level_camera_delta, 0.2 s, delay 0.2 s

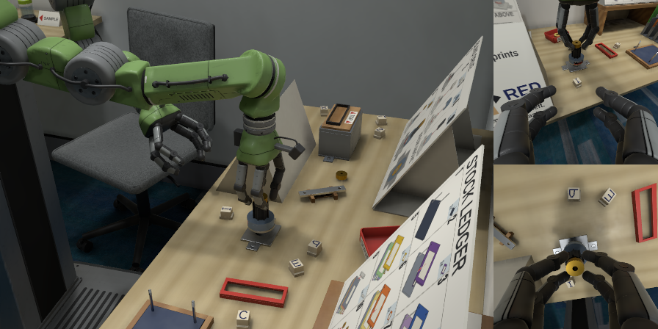R 8 647 961, 0 100 0, -51 -1 -86, 19, tips 18 -17 146, 18 18 147, -18 18 147, -18 -18 147. L -142 638 1102, 60 58 -56, -68 0 -73, 59, tips 18 38 147, 18 -38 147, -18 -38 146, -18 37 146. Base. Camera 741, -2 51 86, 100 3 0

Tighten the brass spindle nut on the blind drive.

R499500500501417500484t500507501i500490500m500490500r500508500 L500500500500500500501t500500500i500500500m500500500r500500500
